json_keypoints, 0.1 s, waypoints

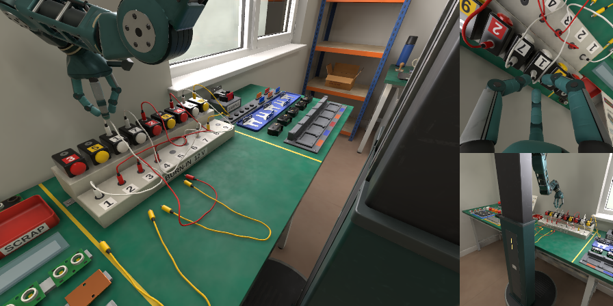R 536 80 204, 1 0 -100, -15 99 0, 22, tips 0 -19 153, 17 10 153, -17 10 153. Base. Camera -44 304 442, 48 -66 -58, -80 -59 2
{"arm": {"points": [534.5, 79.5, 323.7, 539.0, 58.9, 203.7, 532.7, 100.9, 203.8], "thumb": [0.0, -19.5, 152.8], "index": [17.3, 10.0, 152.7], "middle": [-16.6, 9.6, 152.7]}, "base": [0.0, 0.0, 0.000]}

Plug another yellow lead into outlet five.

{"arm": {"points": [487.5, 68.6, 332.7, 489.6, 56.5, 212.7, 485.7, 80.5, 212.7], "thumb": [0.0, -10.5, 148.8], "index": [5.3, 3.0, 146.7], "middle": [-4.6, 2.6, 146.7]}, "base": [-0.6, 0.0, 0.000]}
